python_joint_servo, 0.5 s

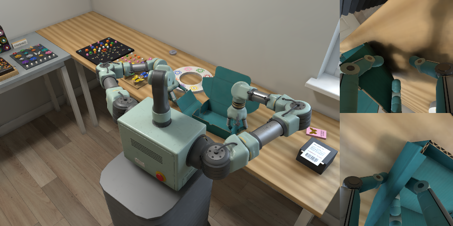R joints 99 27 -102 109 123 -95 19, 456 -92 28, 0 0 -100, 0 100 0, 6, tips 0 -24 144, 5 0 145, -5 0 146. L joints 78 66 -83 105 -82 74 99, 452 230 39, 0 -66 -75, 0 75 -66, 53, tips 0 35 146, 30 -18 147, -30 -17 147. Torso joints 246. Base. Camera -520 -487 1032, 58 48 -66, 62 -78 -3
right.servo_j([1.719, 0.476, -1.788, 1.896, 2.149, -1.661, 0.328])
right.gripper.move(0.006)
right.move_thumb(0.000, -0.024, 0.144)
right.move_index(0.005, 0.000, 0.145)
right.move_middle(-0.005, 0.000, 0.146)
left.servo_j([1.363, 1.144, -1.457, 1.832, -1.430, 1.296, 1.727])
left.gripper.move(0.053)
left.move_thumb(0.000, 0.035, 0.146)
left.move_index(0.030, -0.018, 0.147)
left.move_middle(-0.030, -0.017, 0.147)
torso.move(0.246)
base.move(0.000, 0.000, 0.000)

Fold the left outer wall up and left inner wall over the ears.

right.servo_j([1.720, 0.476, -1.789, 1.896, 2.150, -1.662, 0.328])
right.gripper.move(0.024)
right.move_thumb(0.000, -0.007, 0.137)
right.move_index(-0.023, -0.013, 0.123)
right.move_middle(0.023, -0.014, 0.122)
left.servo_j([1.258, 1.098, -1.346, 1.875, -1.191, 1.103, 1.745])
left.gripper.move(0.054)
left.move_index(0.031, -0.017, 0.147)
